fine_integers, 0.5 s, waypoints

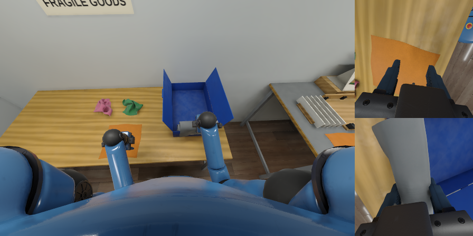R 446 -126 185, 37 1 -93, 93 4 37, 56. L 353 279 138, 24 1 -97, -97 -4 -25, 54. Base. Head 0 58. Camera 99 0 830, 53 0 -85, 0 -100 0
44564,-12600,18462,19774,20561,3936,5553,35317,27911,13770,-21306,20415,-2519,5427,0,0,0,-13,10111

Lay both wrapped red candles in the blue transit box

53564,-12612,17462,19736,20539,3902,4461,35214,27941,13747,-21259,20344,-2626,5427,5,-49,0,-10,10110
